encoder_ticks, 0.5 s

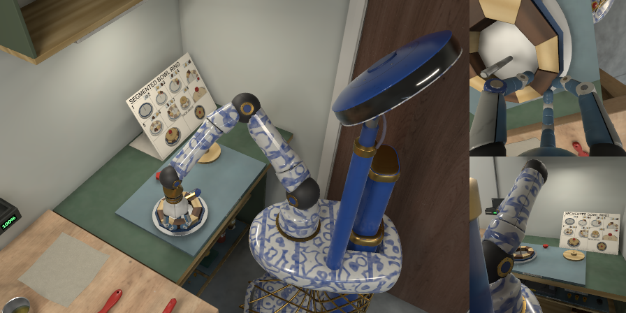R joints 39 42 60 111 -46 56 -57, 485 46 60, 0 -2 -100, -20 98 -2, 27, tips 0 -34 147, 13 9 146, -13 9 146. Torso joints 537. Base. Camera 161 1000 1380, 9 -70 -70, -99 -12 -1
2490,2526,2736,3309,1524,2683,1395,27,0,-34,147,13,9,146,-13,9,146,537,0,0,2048

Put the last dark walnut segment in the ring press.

2482,2530,2730,3311,1519,2677,1403,29,0,-38,147,15,9,146,-15,10,146,537,0,0,2048
